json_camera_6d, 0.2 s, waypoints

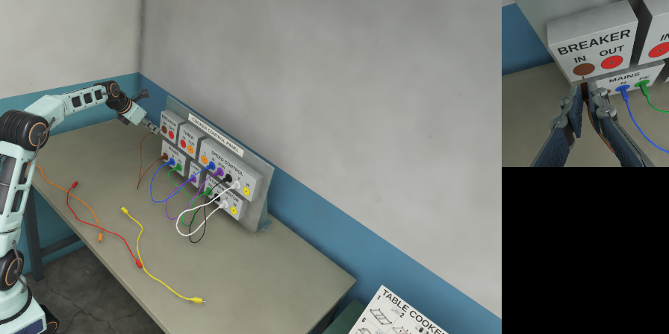R -375 -149 1598, 34 34 88, 73 50 -47, 10. Base. Camera 1072, 20 -80 -57
{"arm": {"position": [-0.375, -0.149, 1.598], "rotation": [0.601, -0.795, 0.079, 0.725, 0.501, -0.472], "gripper": 0.010}, "base": [0.000, 0.000, 0.000]}

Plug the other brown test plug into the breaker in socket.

{"arm": {"position": [-0.369, -0.149, 1.600], "rotation": [0.602, -0.795, 0.079, 0.725, 0.502, -0.472], "gripper": 0.000}, "base": [0.000, 0.000, 0.000]}
